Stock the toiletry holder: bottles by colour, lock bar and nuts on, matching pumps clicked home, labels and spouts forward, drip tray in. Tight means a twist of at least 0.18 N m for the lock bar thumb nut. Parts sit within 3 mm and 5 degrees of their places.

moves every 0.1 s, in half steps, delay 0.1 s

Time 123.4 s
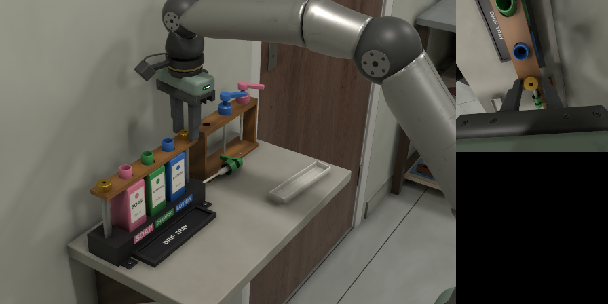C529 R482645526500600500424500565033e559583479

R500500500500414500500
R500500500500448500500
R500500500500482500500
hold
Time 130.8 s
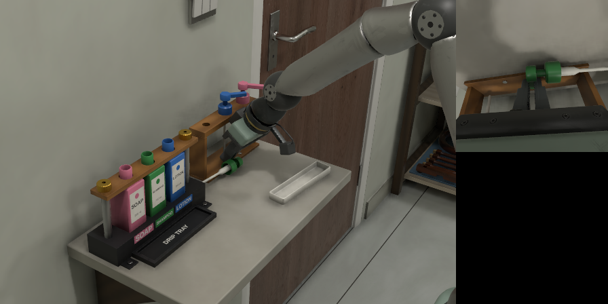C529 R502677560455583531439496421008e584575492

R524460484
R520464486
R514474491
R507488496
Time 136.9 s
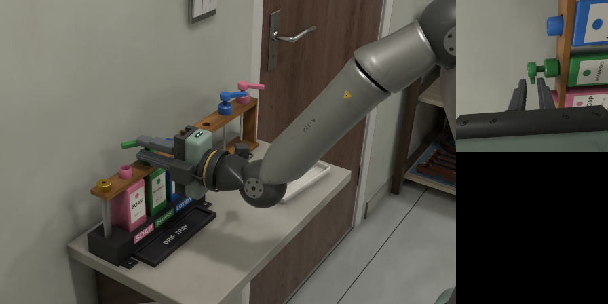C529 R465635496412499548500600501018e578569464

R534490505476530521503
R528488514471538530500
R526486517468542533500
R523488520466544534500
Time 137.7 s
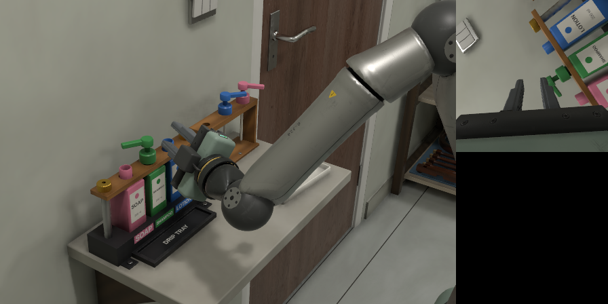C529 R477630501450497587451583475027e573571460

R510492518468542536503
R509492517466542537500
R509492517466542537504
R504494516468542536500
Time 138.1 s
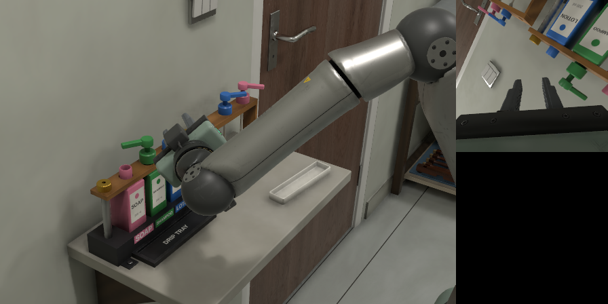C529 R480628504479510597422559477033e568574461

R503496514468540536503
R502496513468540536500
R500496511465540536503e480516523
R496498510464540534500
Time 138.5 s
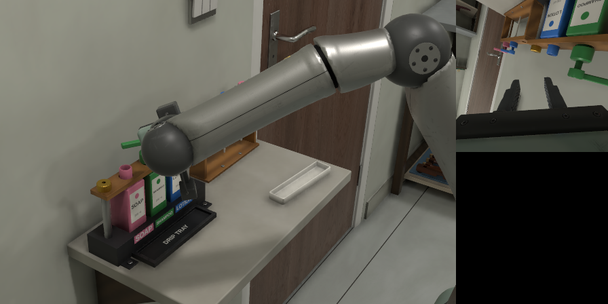C529 R481627507504533594405530494040e563577463

R496498510465540533500
R493500504464538532500
R489500503464536532503
R486500503462536533500
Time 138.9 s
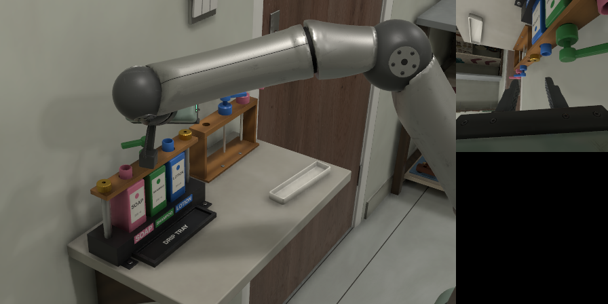C529 R480627509519560578402507519043e558581468

R486502500459534530500
R484502499459532527500
R479504496459532527500
R473506490456530527500
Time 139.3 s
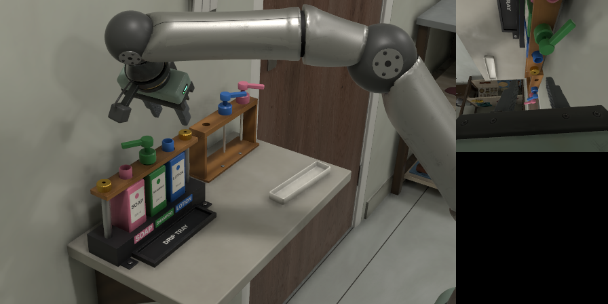C529 R477627509519584551410494544046e555584474

R473508488456528527500
R470512482458524523500
R469514478459520522500
R474512480469514517500
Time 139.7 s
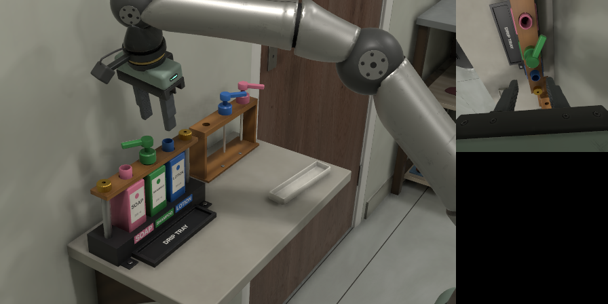C529 R471628507510597522422494562046e553589481

R484508485479508510500e503506523
R490506490490504504500e502504516
hold
hold
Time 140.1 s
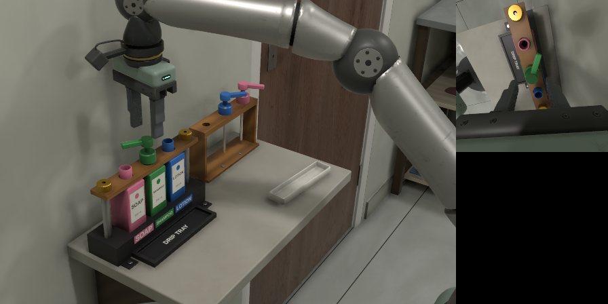C529 R466631503501600500429500570046e553590486

hold
hold
hold
R500516500
R501534499
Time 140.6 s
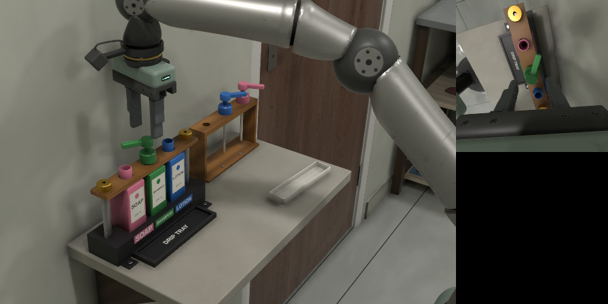C529 R466631503500600500429500570046e553590486

R501546499
R500552500
R500546500
R500534500499500501472
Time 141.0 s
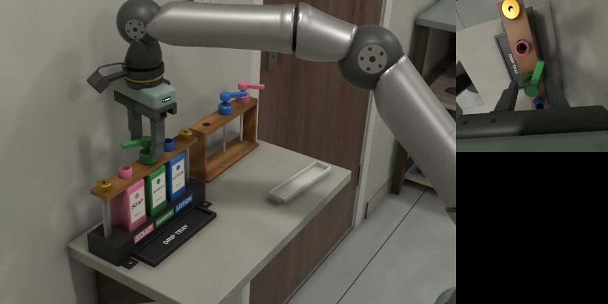C529 R466642503500600501429500570046e555589487

R500516500
hold
hold
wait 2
R500498500500486500500
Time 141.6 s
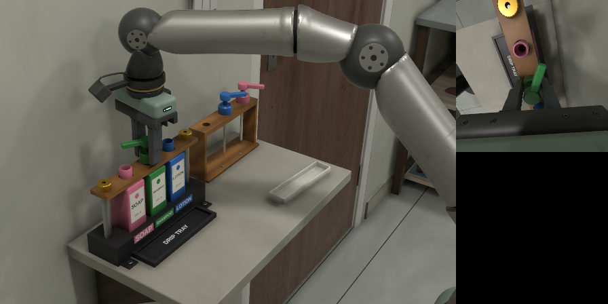C529 R466645503500600500429500570029e556589488

R499496499500470500500
R500498500500448500500
R500500500500430500500
R500500500500422500500e500510517
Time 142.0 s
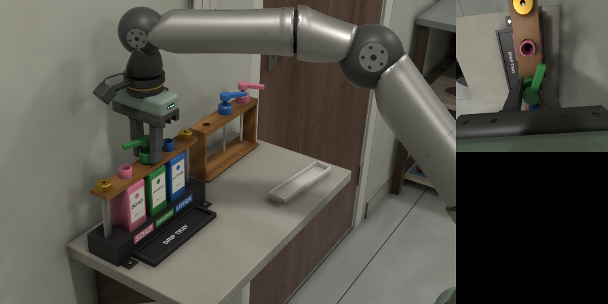C529 R466644503500600500415500552029e556589488

R500500500500418500500
R500500500500416500500
R500500500500416500500
R499500499500418500500
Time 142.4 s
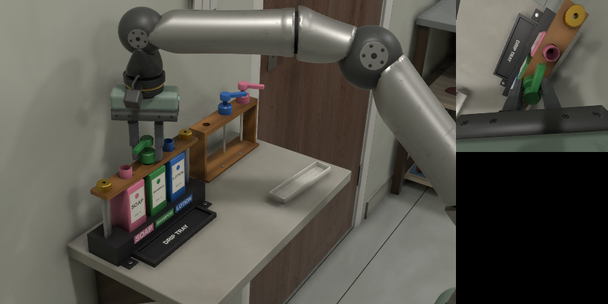C529 R466644503500600500400500493029e556591492

R500498500500418500500e499510518
R500498500500416500500
R500500500500416500500
R501500499500420500500
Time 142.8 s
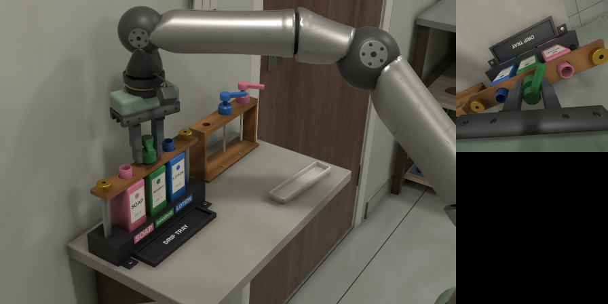C529 R466644503500600500424500435029e556593495

R501500499500426500500
R500500500500444500500
R500502500500464500500
R500500500500482500500
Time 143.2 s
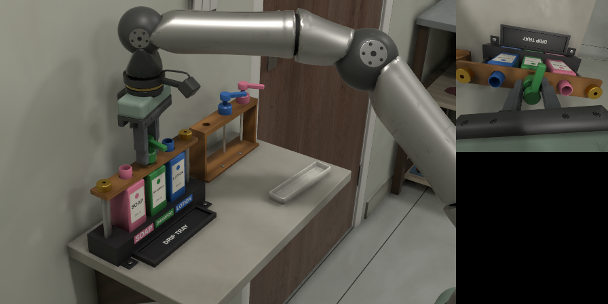C529 R466644502500600500467500406029e556594497

hold
hold
hold
R499506501
R499512501e497506509
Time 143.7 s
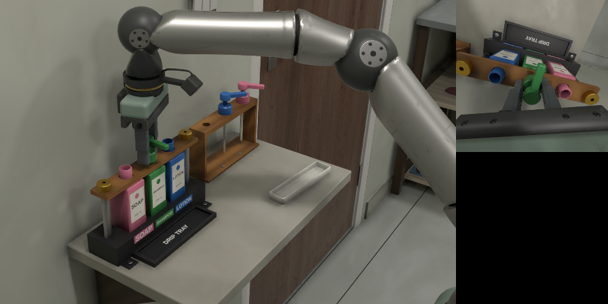C529 R466644502500600500475500403029e556594497

R500514500
R500520500
R500524500500500497500
R500528500
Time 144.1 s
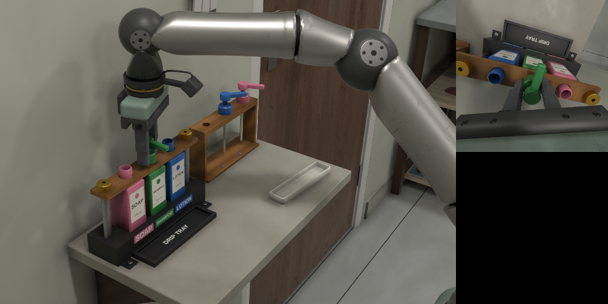C529 R466645503499600500475500403029e556594498

R500530500
hold
hold
hold
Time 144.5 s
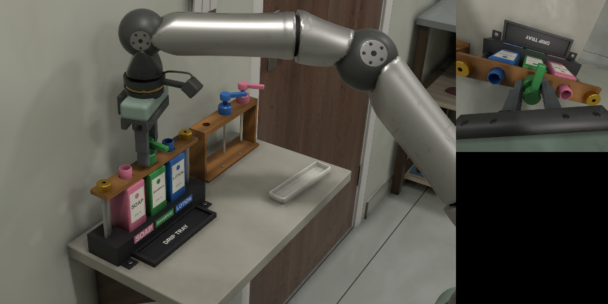C529 R466645503499600500475500403029e556595498

R500520500
R500510500
R500502500
R500496500
R501494499
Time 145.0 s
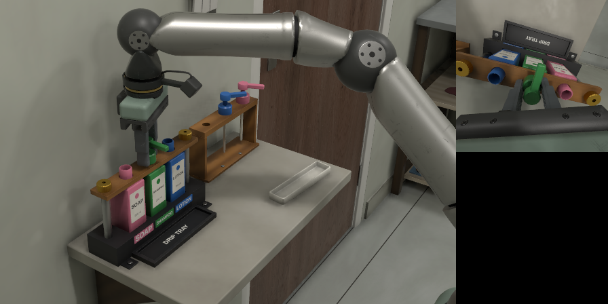C529 R466645503500600500475500403029e556595498

R501494499
hold
hold
R500492500500500500517
hold
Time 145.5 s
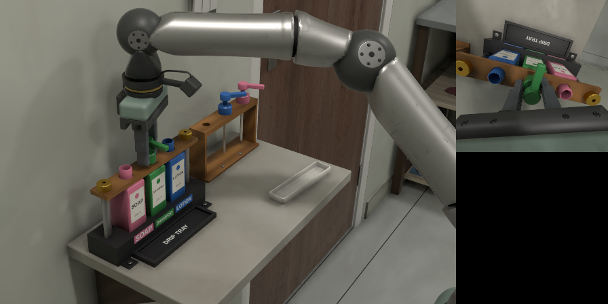C529 R466645503500600500475500403034e556595498

R500496500
hold
hold
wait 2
R500484500
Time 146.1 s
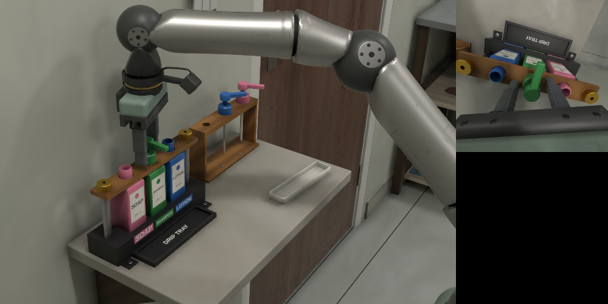C529 R466643503500600500475500403046e556595497

R500466500
R503450506500498503500
R510446515501496504503
R523456539502488510500
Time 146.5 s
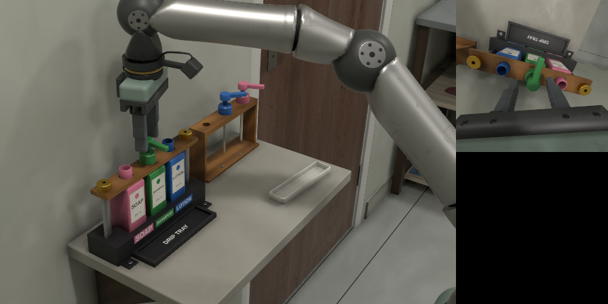C529 R467635504499600500476500403046e555594496

R536474563502482516500e567470535
R548486580503478520500e590466546
R549494582503476523500e595468543
R552498584502476524500e595476540
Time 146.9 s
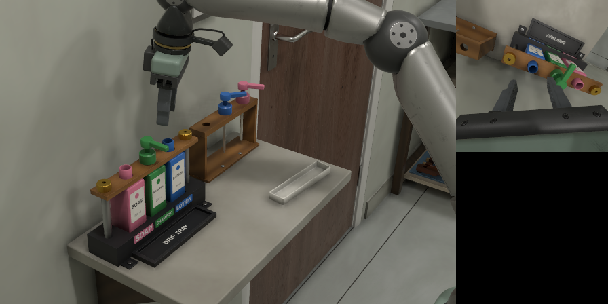C529 R474630515489599501487500401049e568588502

R550498586500476523503
R552498584499476524500
R550498583499476524500
R552500584496476524500
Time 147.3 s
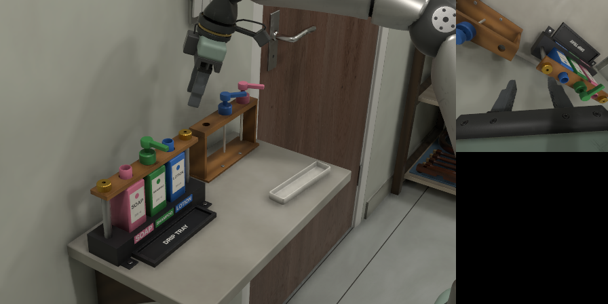C529 R485630534471596498506500400052e588584510

R550506583495474523500e570532557
R552516581495474523500e567546563
R549528576493474524500
R543538567493476521500
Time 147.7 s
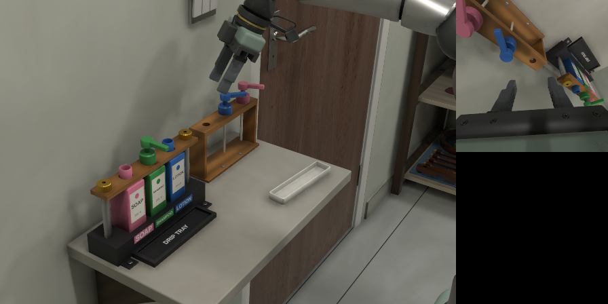C529 R498632554454588486528500404052e604590521

R536544558493478518500
R526538539494484514500
R517524525496492510500
R507512510499496504500
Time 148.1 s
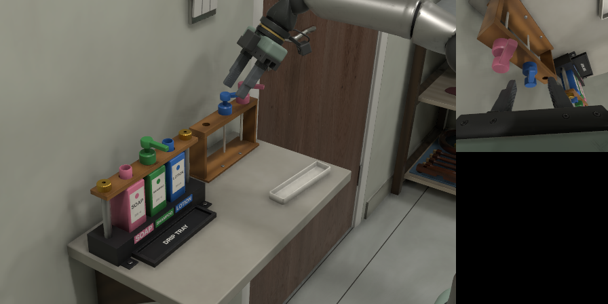C529 R505640565446580475541500409052e613602532

R501504504
hold
hold
R493510496
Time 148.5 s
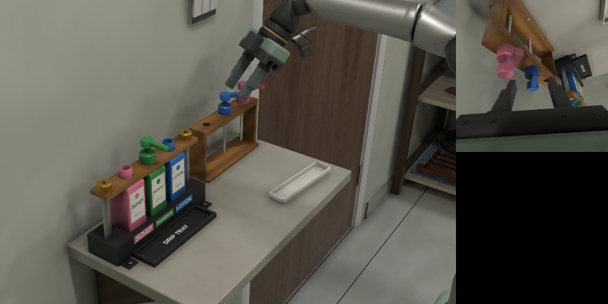C529 R506641566445580474542500409052e614604533

R483520492
R477530489
R477534489500498500500
R480530492
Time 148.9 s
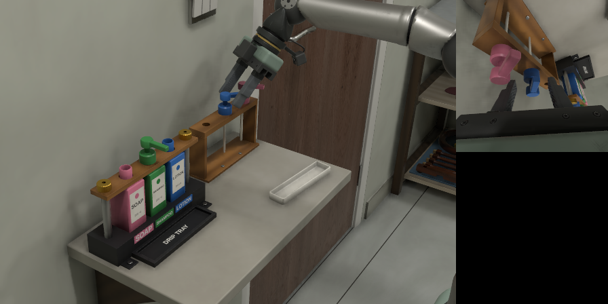C529 R502646564445580474542500409052e613605534

R484522493500500500466
R493510496
hold
R501498501
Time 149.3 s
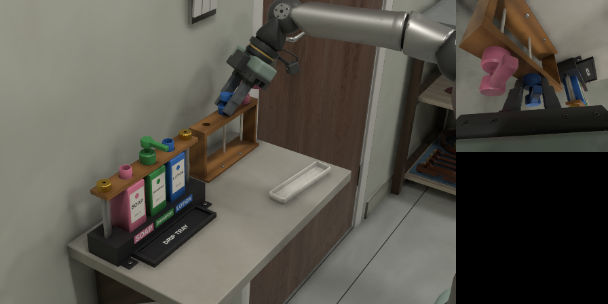C529 R499650563445580474543500410029e611607535

hold
hold
R500500500
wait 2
R500484500
R500462500
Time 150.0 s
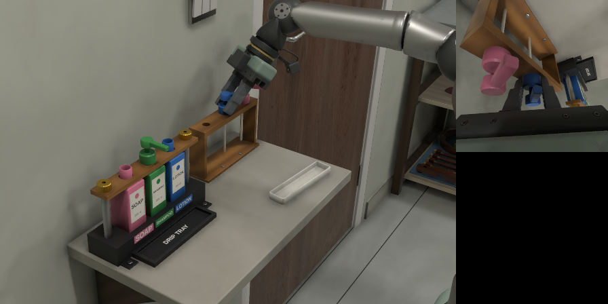C529 R500649563445580474543500410029e611607535

R500440500e489488492
R500424500
R499416499
R499414499
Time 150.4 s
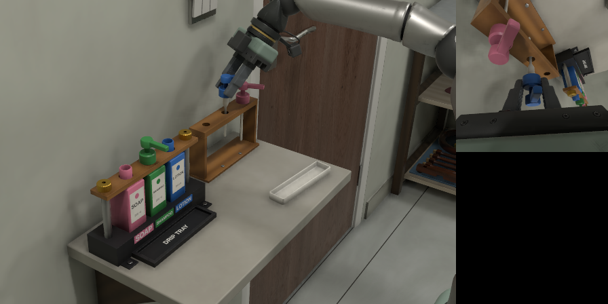C529 R500637563445580474543500410029e609604533

R501420499
R503432494500502500500
R511454483500508500500
R519474469500514500500
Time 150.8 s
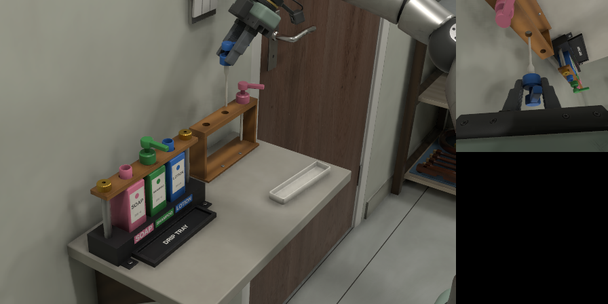C529 R500620563445580475542500409029e604599529

R512486450500522500500
R495492434500530500500e549448450
R475494420500534500500
R464494414500536500500
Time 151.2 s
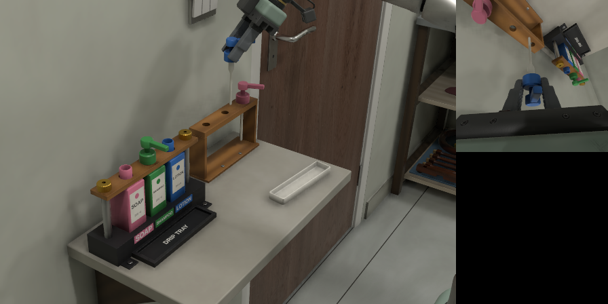C529 R501616552442580484527500404029e613589520

R457492410500538500500
R455490411500538500500
R452490414500538500500
R451492416500538500500
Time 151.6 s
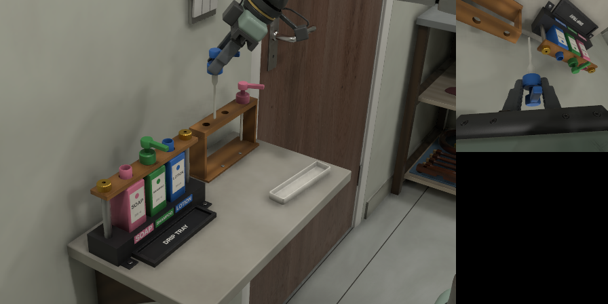C529 R492614533440580501498500400029e612575501

R451492421500536500500
R450492434500534500500
R450492462499530501500
R455496486499524501500
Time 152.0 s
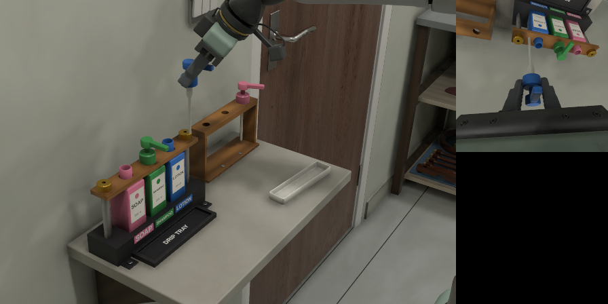C529 R481613516443580518471500404029e602567482

R466504503500516500500
R476510505500510500500
R489508503
hold
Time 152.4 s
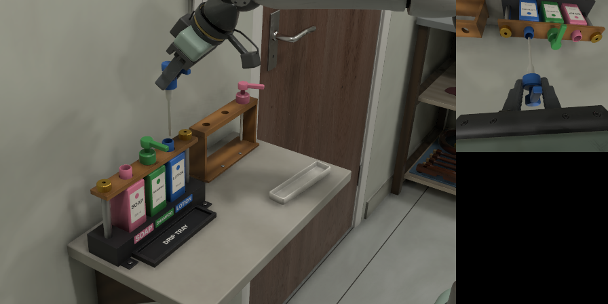C529 R473613515445580525458500409029e594569483

hold
hold
R500516500
R500534500501500501500
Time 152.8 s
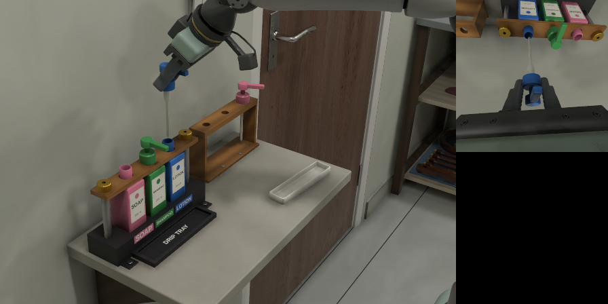C529 R473613515445580525458499409029e594569483

R500554500e501500507
R501568501
R501574501
R500568497
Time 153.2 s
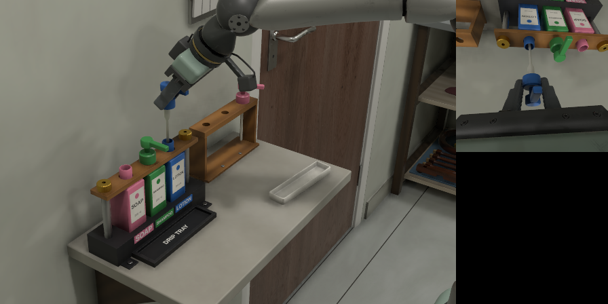C529 R473622515445579526458500409029e594569484

R500556500
R500546500
R501534499
R500524500
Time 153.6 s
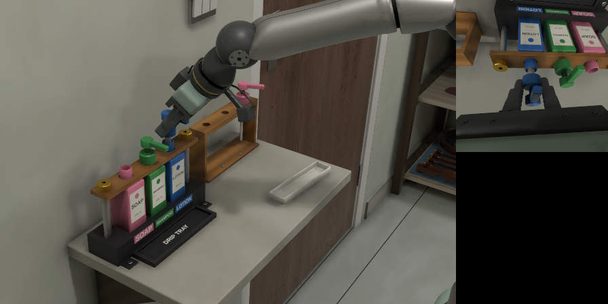C529 R473637515445579525458500409029e592570486

R500520500
R500518500
R500516500
R500516500
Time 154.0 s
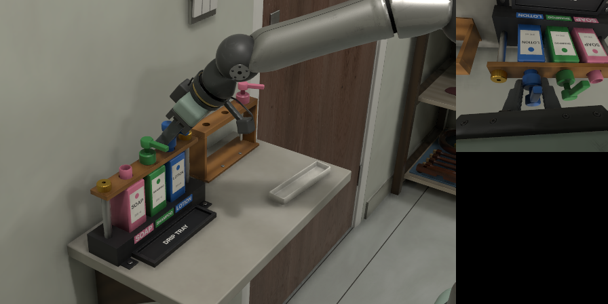C529 R473642515445579525458500409029e591570486

R500514500
R499520501
R499524501
R499528501
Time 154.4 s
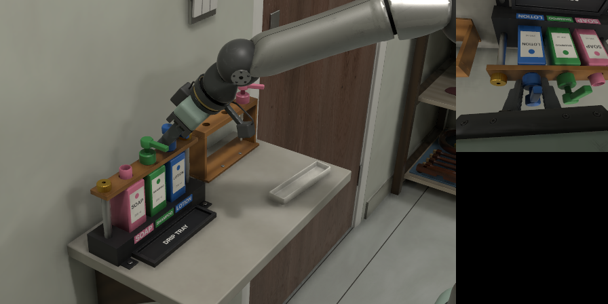C529 R473643515444578526458500409029e591570486

R499530501
hold
hold
R499520501
R500510500
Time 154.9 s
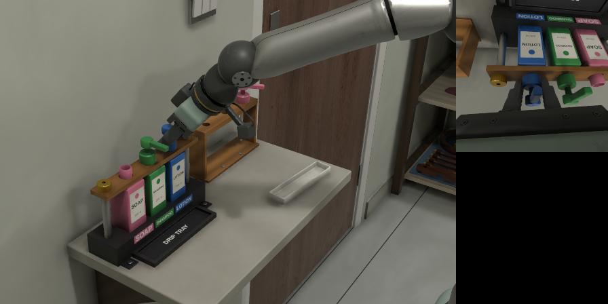C529 R473644515443578526458500409029e591570486

R500502500
R500496500
R500494500
R501494499
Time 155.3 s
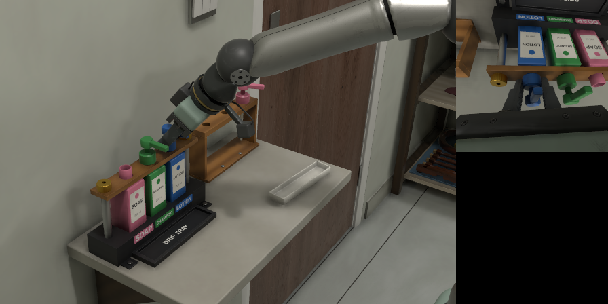C529 R473644515444579526458500409029e591571486

hold
hold
R501492499500500500517
R501490499
hold
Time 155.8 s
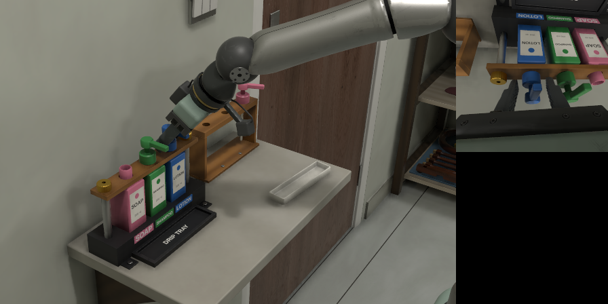C529 R473642515444579526458500409046e591570486

hold
hold
hold
R510488496e513498498
R520472491
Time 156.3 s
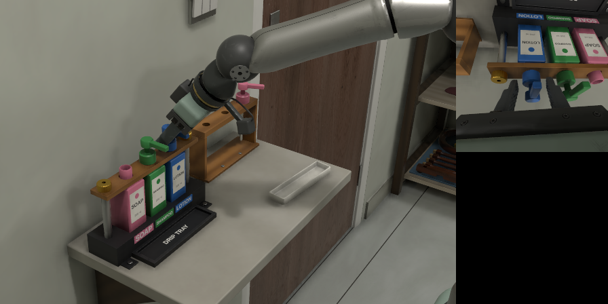C529 R473642515445579526458500409046e591570486

R527454490
R525448491
R524456507
R522470527500498500503
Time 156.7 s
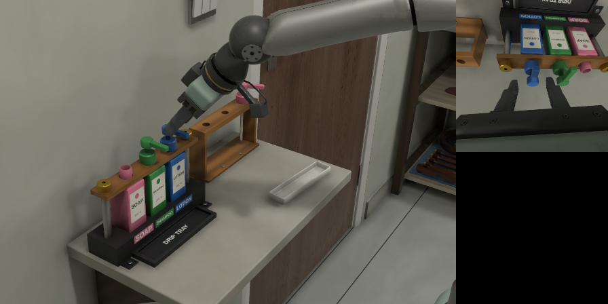C529 R479632513445579526458500409046e597568481

R530482555
R543490576
R550496589500498500500e533506532
R550500591
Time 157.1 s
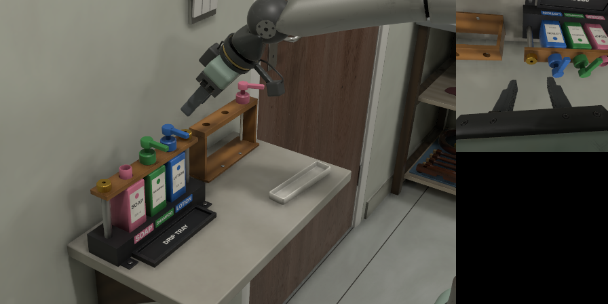C529 R487628526444579525459500409049e603567481

R553500594500498500500
R552500590
R553500591500498500500
R552500590500496500503e535522553
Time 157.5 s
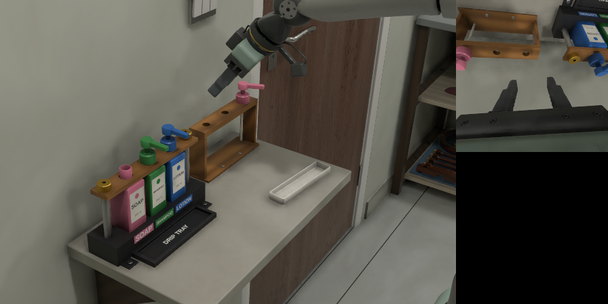C529 R498628547444579524460500408049e610569490

R553502591e535526556
R552504593e530528552
R548512586500498500500
R543522576
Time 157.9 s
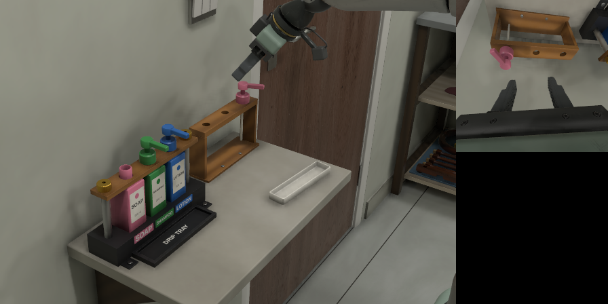C529 R510629566443579523462500407052e618575501

R529536551501498501500
R514546522
R506544508
R500536503
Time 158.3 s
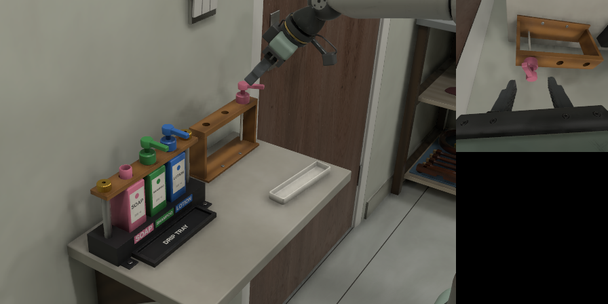C529 R516637576443579522464500407052e622580509

R499520499
R499506499
hold
hold
R494510503
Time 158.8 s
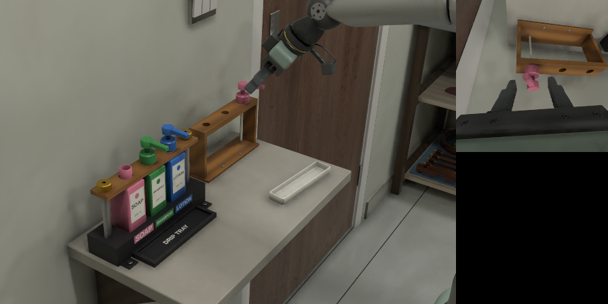C529 R516641576443579522464500407052e622581510

R486520506
R477530509
R475534509500498500500
R479530507
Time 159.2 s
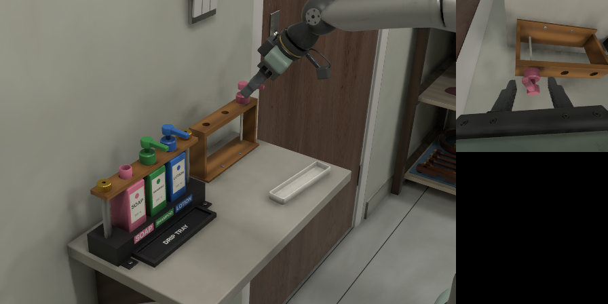C529 R513645577443579522464500407052e619583513

R486520506500500500466
R492510503
R499502501
hold
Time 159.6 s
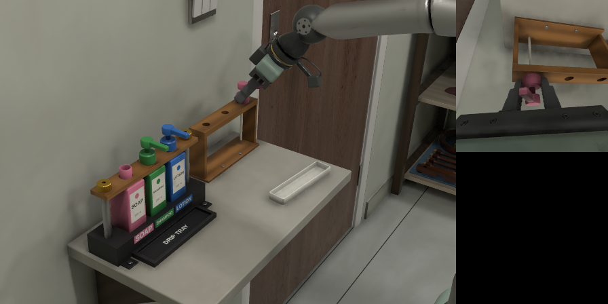C529 R509649578442579522464500407029e616585516

hold
R500484500
R500462500
R499438499
R500422500e501490487
